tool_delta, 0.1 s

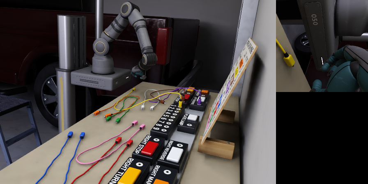R 27 348 1416, 27 76 60, -86 -9 50, 12, tips 15 22 90, 14 56 91, 5 36 62. Base. Camera 432, 2 29 96, 100 -6 0

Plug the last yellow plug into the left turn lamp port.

R521518521493492480499t501501500i500500500m500500500 B500500500
